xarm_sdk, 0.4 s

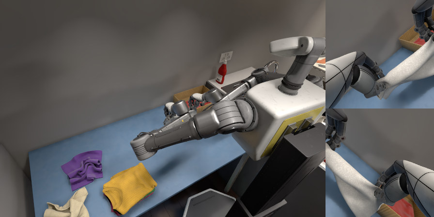R 577 21 183, 14 3 -99, 96 25 14, 1, tips 18 45 132, 24 63 135, 6 62 135, -11 59 131. L 552 208 182, 14 0 -99, -99 0 -14, 8, tips 17 -42 133, 25 -65 135, 7 -67 136, -11 -61 132. Base. Camera -290 688 1081, 68 -33 -66, -40 -92 5
right.set_servo_cartesian([577.1, 20.8, 182.9, 171.9, 0.3, 104.7])
right.set_gripper_position(12)
right.move_thumb(17.8, 45.0, 132.0)
right.move_index(23.9, 62.8, 134.9)
right.move_middle(6.2, 62.4, 134.5)
right.move_ring(-11.1, 58.5, 131.3)
left.set_servo_cartesian([551.5, 208.4, 182.2, -172.1, -0.2, -89.8])
left.set_gripper_position(66)
left.move_thumb(17.2, -41.8, 132.7)
left.move_index(24.9, -65.5, 135.0)
left.move_middle(6.9, -66.6, 135.8)
left.move_ring(-11.0, -60.8, 131.6)
base.move(0.0, 0.0, 0.0)

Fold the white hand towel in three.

right.set_servo_cartesian([624.3, -43.7, 216.7, 171.3, 0.0, 105.3])
right.set_gripper_position(0)
right.move_thumb(18.7, 62.2, 124.6)
right.move_index(22.4, 49.8, 129.7)
right.move_middle(5.9, 56.0, 131.6)
right.move_ring(-11.1, 58.7, 131.3)
left.set_servo_cartesian([599.8, 143.1, 216.2, -171.1, 0.0, -91.9])
left.set_gripper_position(0)
left.move_thumb(19.2, -61.5, 124.6)
left.move_index(23.1, -51.7, 129.9)
left.move_middle(6.4, -58.1, 132.4)
left.move_ring(-11.0, -60.0, 131.3)
